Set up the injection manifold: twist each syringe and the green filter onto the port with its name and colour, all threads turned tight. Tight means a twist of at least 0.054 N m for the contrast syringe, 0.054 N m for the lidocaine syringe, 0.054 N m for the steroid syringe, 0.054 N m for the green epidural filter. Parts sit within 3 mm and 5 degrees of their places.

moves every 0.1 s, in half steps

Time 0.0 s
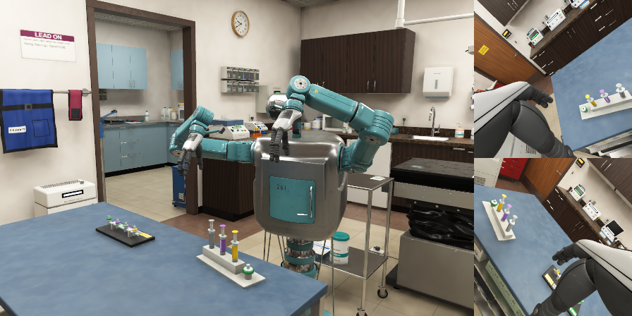C510 R459567586500600500455500411096t515488623i523605624m506606625e436554662 L533542520500600500545500589096t515512623i521394624m504394625e612523539

hold
hold
Ri501500500
Ri502500500m501500500
Rm502500500
Rm502500500
hold
Ri501500500
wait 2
B505500500
B517500500
B533500500
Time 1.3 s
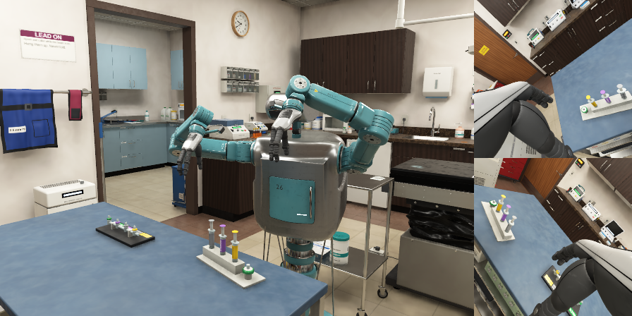C510 R458566584500600500455500411096t515488623i524605624m506606625e435554660 L532541519500600500545501589096t515512623i521394624m504394625e610523536

B546500500
B553500499
B554500499
B548500500
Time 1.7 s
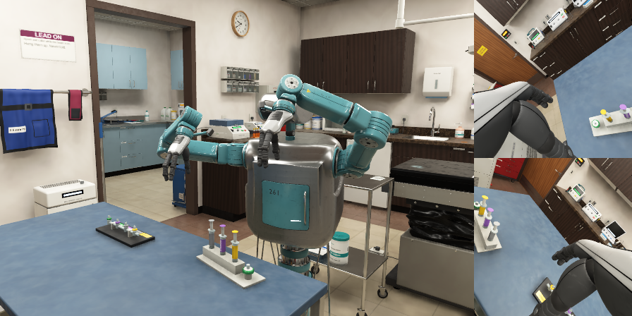C510 R447567564500600500455500411096t515488623i524605624m506606625e425554641 L522542498500600500545500589096t515512623i521394624m504394625e600523517

B536500500
B520500500
hold
hold
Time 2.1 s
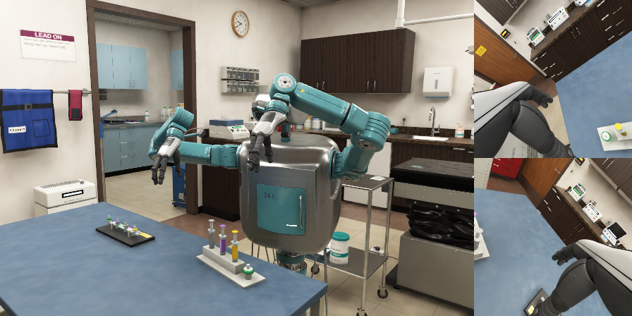C510 R442567554500600500455500411096t515488623i524605624m506606625e420554631 L517542489500600500545500589096t515512623i521394624m504394625e595523507

hold
hold
hold
hold
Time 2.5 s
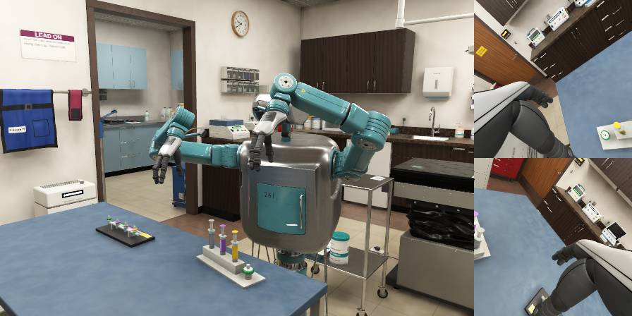C510 R443567555500600500455500411096t515488623i524605624m506606625e421554632 L517542489500600500545500589096t515512623i521394624m504394625e596523508

hold
R514502483500502500500t500504501i500492501m500495500 L516500491500498500500
R531506466500506500500t500510501i500486501m500489500 L534500481500496500500
R555508440500508500500t500511501i500486501m500488500 L560502470500492500500
